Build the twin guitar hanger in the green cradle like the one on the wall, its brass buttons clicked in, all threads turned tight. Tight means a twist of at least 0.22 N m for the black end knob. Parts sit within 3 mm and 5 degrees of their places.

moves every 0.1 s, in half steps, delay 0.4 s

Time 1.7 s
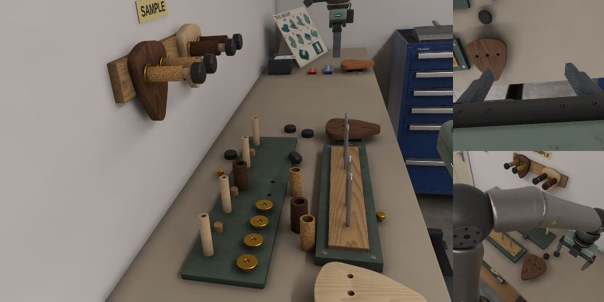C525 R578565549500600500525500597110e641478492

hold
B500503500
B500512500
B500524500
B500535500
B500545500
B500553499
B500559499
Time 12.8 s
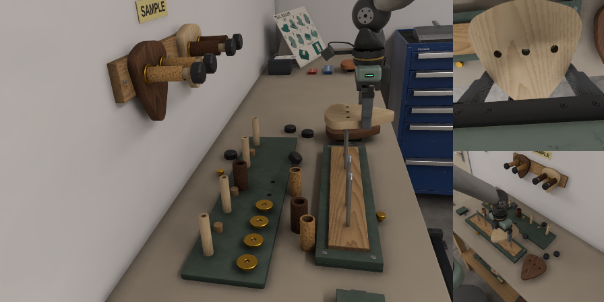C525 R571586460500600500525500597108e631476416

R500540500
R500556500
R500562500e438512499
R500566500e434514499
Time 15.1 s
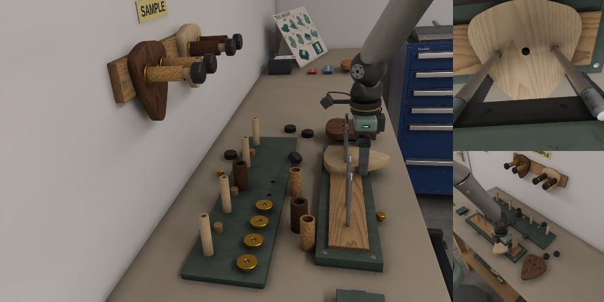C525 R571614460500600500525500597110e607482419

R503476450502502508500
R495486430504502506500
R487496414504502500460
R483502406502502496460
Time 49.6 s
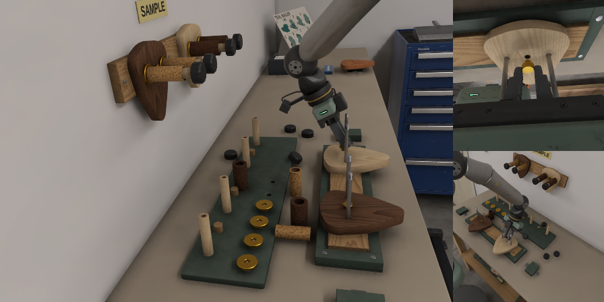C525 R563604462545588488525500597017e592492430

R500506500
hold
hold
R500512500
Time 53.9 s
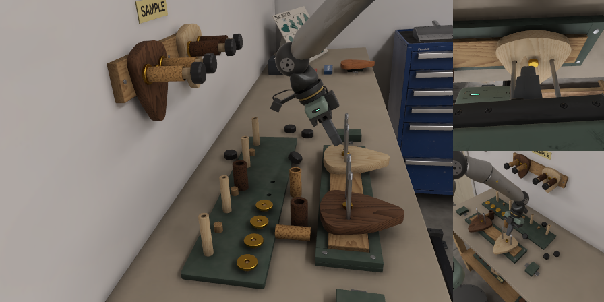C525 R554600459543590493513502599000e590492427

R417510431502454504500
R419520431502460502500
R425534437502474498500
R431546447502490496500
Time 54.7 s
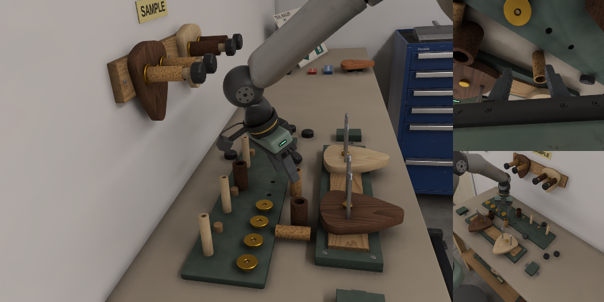C525 R518606430536592517456500590050e573504414

hold
hold
hold
R490514496
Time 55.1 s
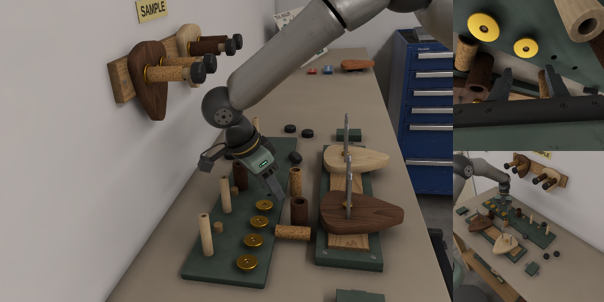C525 R514610426539591517461500592050e568509412

R478528492
R476532490
R484524492
R490514496
hold
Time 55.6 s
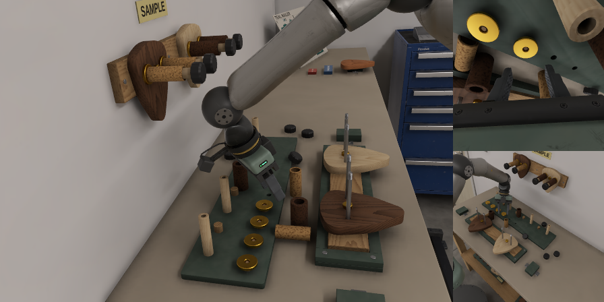C525 R512612426539591517461500592050e566512412

hold
R500498500500500500460
R500500500500500500460
R500500500500500500460
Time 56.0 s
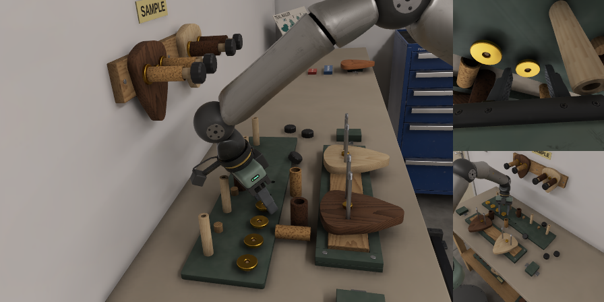C525 R509616425539591517461500592050e564515412

R500500500500500500490
R500500500500500500490
R500500500500500500490
hold
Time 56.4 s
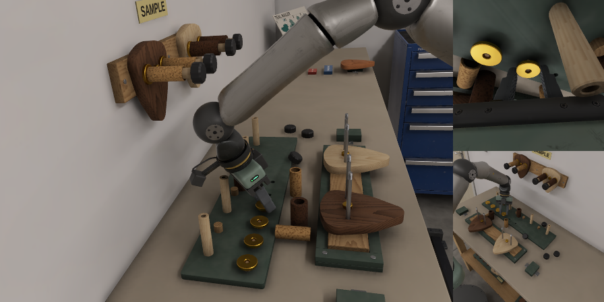C525 R509616424539591517461500592036e563515412

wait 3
R500488500
R504476502
R524472508498492502500
R544470517498482502500
R560460525498480502500
R570452531500482502500
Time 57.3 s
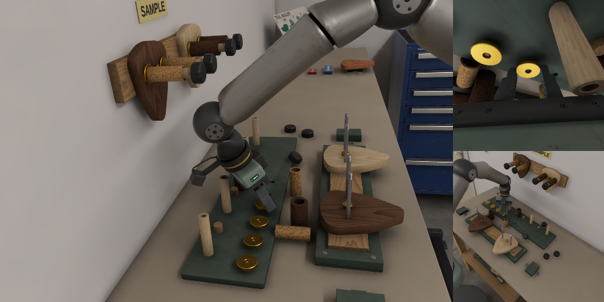C525 R509615424539591517461500592036e564515412

R574446535500484502500
R571446537500486500500
R569450541500486498500
R571452543502486498500
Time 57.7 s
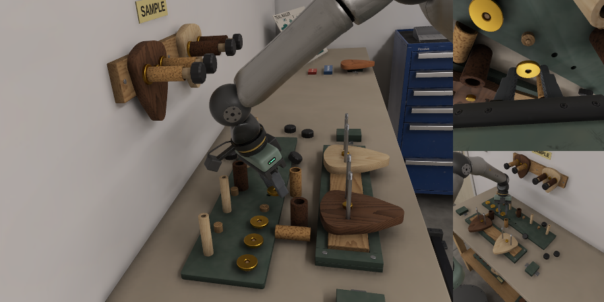C525 R520606429535592520450500587036e577501413

R571452543502486498500
R571452543502486498500
R565456541502486496500
R559460537502488496500
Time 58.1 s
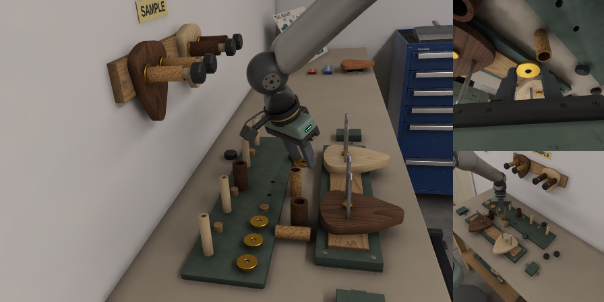C525 R536595438532592524440500580036e593489415

R544472529502490498500
R530482520500494500500
R514492508500496498500
R504498502
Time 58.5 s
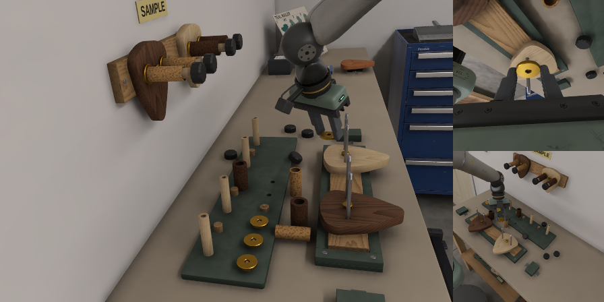C525 R551585447530591529432500573036e609481416

hold
hold
R510500510
R520502520
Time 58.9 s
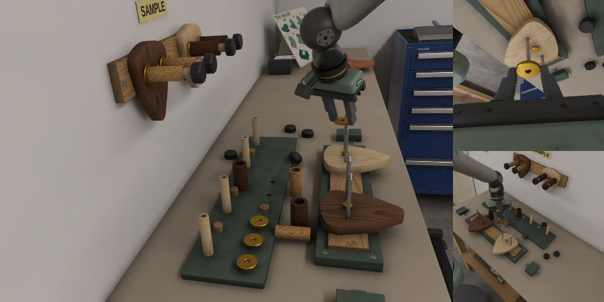C525 R556581451530591530429500570036e613480416

R522508522
R516516516
R506518508
R502518502
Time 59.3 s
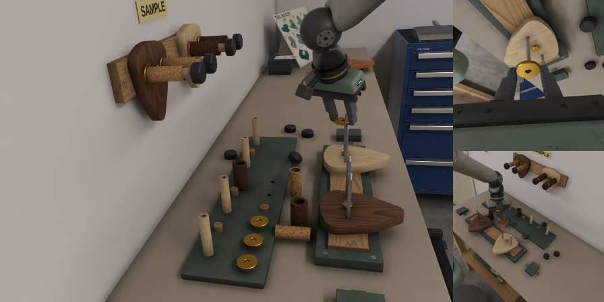C525 R558582452530590530429500570036e615480416

R500530500
R500548500
R500566500
R500574500500500502500
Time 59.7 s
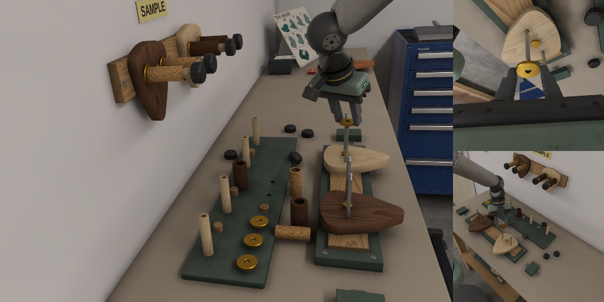C525 R561585455530590530429500570036e614480417

R500570500
R500558500
R498538500
R500520500
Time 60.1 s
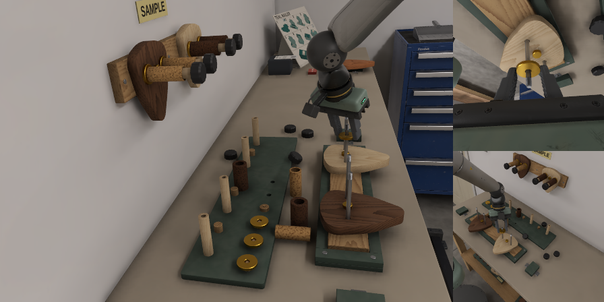C525 R561597455530590530429500570036e605483418

hold
hold
hold
R500500500500500500510
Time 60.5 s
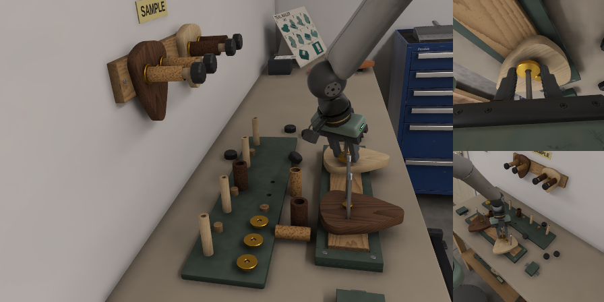C525 R561608455529591530429499570036e599486420

hold
hold
hold
hold
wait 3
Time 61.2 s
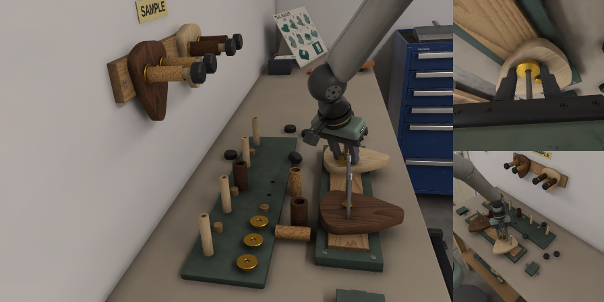C525 R561609455529591530429499570043e599486420

R492490492
R482480482
R478476478
R476476478
R466480468500502500500
R455484453498504500503
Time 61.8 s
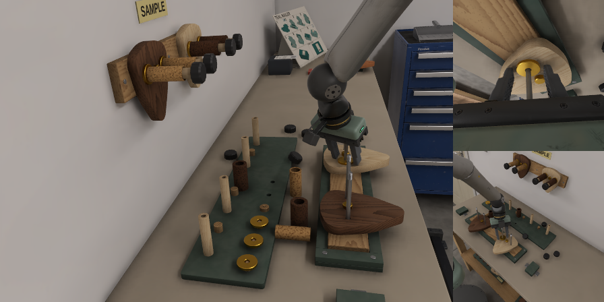C525 R559607454529591530429499570046e600485419

R441488439498504498500
R433490433500504498500
R427492429500504500500
R427494427498504500500
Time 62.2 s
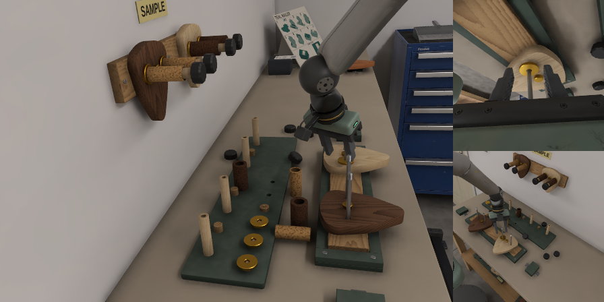C525 R553602447529591530430499571046e598486417

R427496427498504500500
R427498429
R427502429500502500500
R427508427e448544465
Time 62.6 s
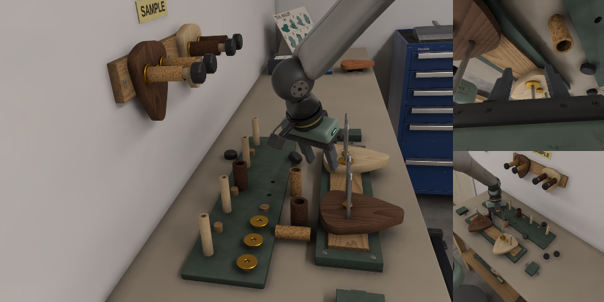C525 R540600434531591529431500573049e592489414

R427518431500498502500
R429524431500496502500
R435532437500494500500
R443536443502494500500
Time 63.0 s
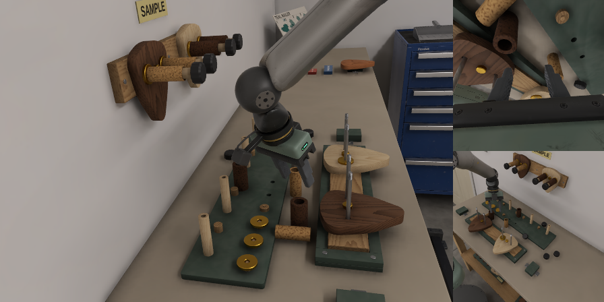C525 R522600416532591527433501575049e578500406

R457530459502494502500
R472520476
R488510488
R496504496500498500500
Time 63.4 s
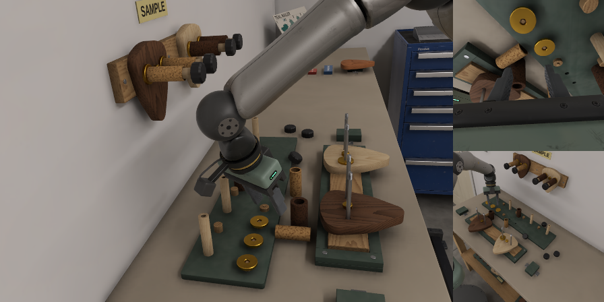C525 R507606401531591529431501572049e566513399

hold
hold
R500514500
R500528500
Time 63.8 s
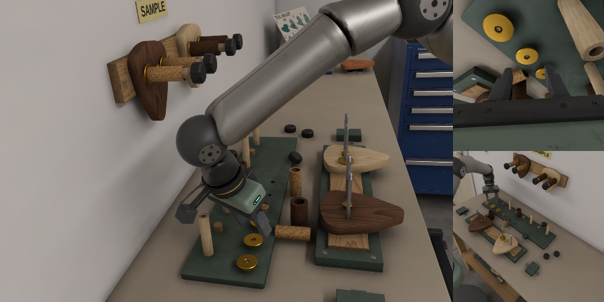C525 R501609396530591530429500571049e563517397

R498530500
R500524500
R500514500
hold
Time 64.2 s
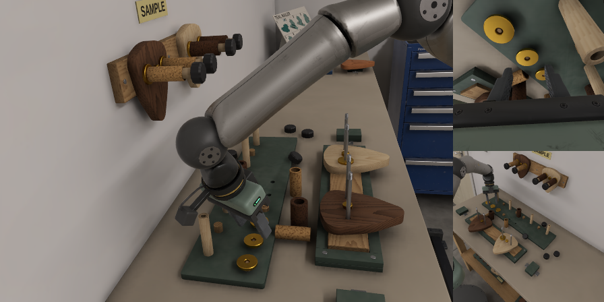C525 R501612396530591530429500570049e563519396

R500500500
R500500500500500500460
R500500500500500500460
R500500500500500500464
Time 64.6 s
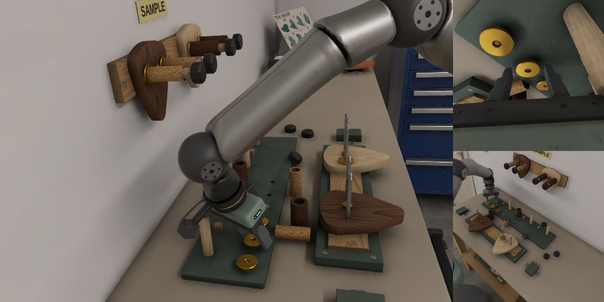C525 R501616396530591530429500570049e562520396

hold
hold
hold
R500488500
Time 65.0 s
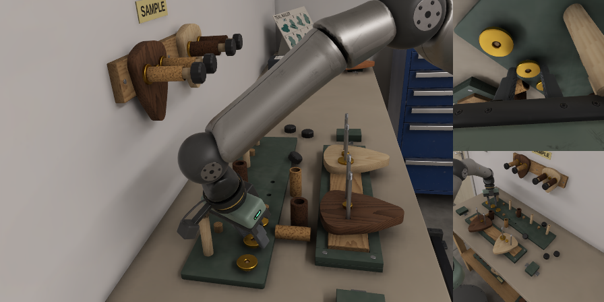C525 R501616396530591530429500570036e562520396

R504476500
R520466500
R542460499
R560448497
R570442497
R574440497
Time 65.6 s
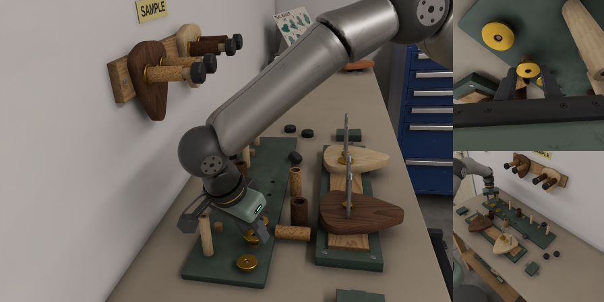C525 R503611396530591530429500570036e564517397

R574440497500498498500
R574440497
R574442497
R572446497
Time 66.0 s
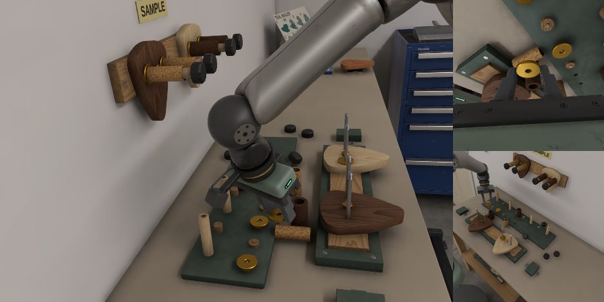C525 R518599396529591530429499570036e577502398

R566452499
R548466501500502500500
R532480500
R516490500
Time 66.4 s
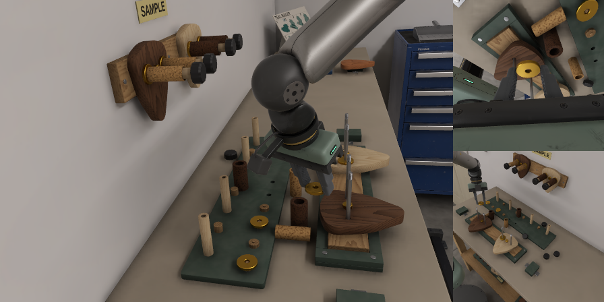C525 R534587395529591531428500569036e593489400

hold
hold
hold
R510500510
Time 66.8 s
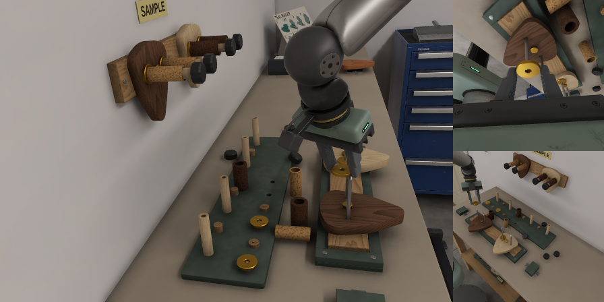C525 R542582395529591530429499570036e600485401

R520502520
R520508520
R514516514
R508518508
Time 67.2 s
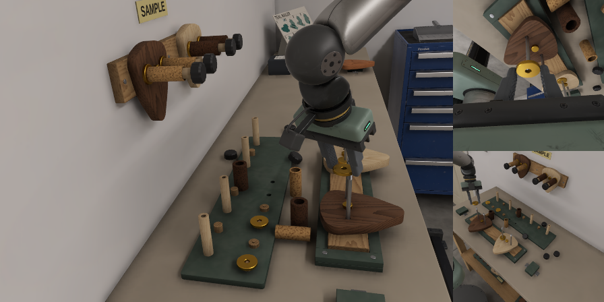C525 R543581396529591530429500570036e601485402

R504518504
R500532500
R498550500
R500566500
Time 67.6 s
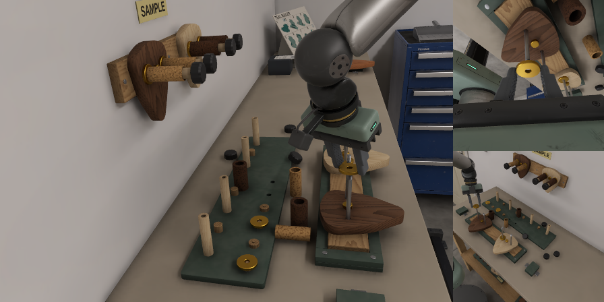C525 R546584399529591530429500570036e603484403

R500574500
R500570500
R500558500
R500538500
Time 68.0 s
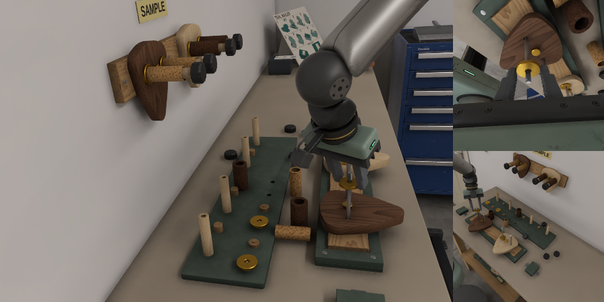C525 R546595400529591530429500570036e598486402

R500520500
hold
hold
hold
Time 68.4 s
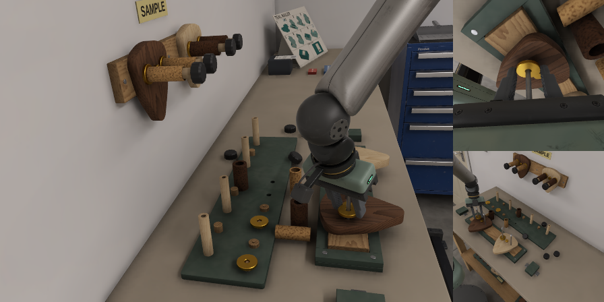C525 R546608400529591530429500570036e590491400

R500500500500500500510
hold
hold
hold
hold
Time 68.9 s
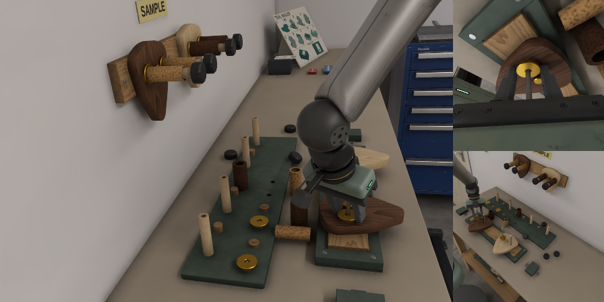C525 R546608400529591530429500570046e590491400

hold
R492490492
R482480482
R478476478
R476476478
R458488479
R436504479500500500503
